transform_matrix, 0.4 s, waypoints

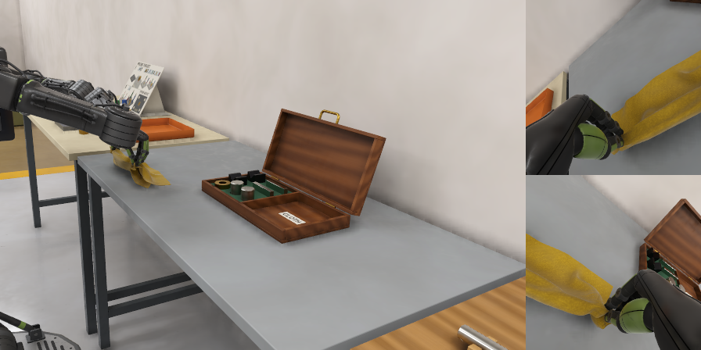R 446 -68 85, 0 -1 -100, 99 -14 0, 0, tips 13 42 125, 22 52 126, 2 49 126, -12 47 121, -28 49 109. L 455 174 77, -1 0 -100, -100 0 1, 0, tips 16 -41 125, 22 -53 126, 5 -51 125, -12 -47 122, -28 -49 109. Base. Camera -63 -1556 522, 53 79 -29, 84 -55 4
right matrix: 0.139 0.990 -0.004 0.446 0.990 -0.139 -0.011 -0.068 -0.011 -0.003 -1.000 0.085; gripper: 0.000; thumb: 0.013 0.042 0.125; index: 0.022 0.052 0.126; middle: 0.002 0.049 0.126; ring: -0.012 0.047 0.121; little: -0.028 0.049 0.109
left matrix: 0.001 -1.000 -0.009 0.455 -1.000 -0.001 -0.003 0.174 0.003 0.009 -1.000 0.077; gripper: 0.000; thumb: 0.016 -0.041 0.125; index: 0.022 -0.053 0.126; middle: 0.005 -0.051 0.125; ring: -0.012 -0.047 0.122; little: -0.028 -0.049 0.109
base: 0.000 0.000 0.000

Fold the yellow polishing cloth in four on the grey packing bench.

right matrix: 0.098 0.995 -0.003 0.450 0.995 -0.098 -0.003 -0.067 -0.004 -0.003 -1.000 0.091; thumb: 0.021 0.085 0.098; index: 0.017 0.025 0.112; middle: 0.006 0.036 0.119
left matrix: 0.002 -1.000 -0.009 0.460 -1.000 -0.002 -0.003 0.175 0.003 0.009 -1.000 0.083; thumb: 0.022 -0.084 0.099; index: 0.018 -0.027 0.113; middle: 0.005 -0.040 0.119
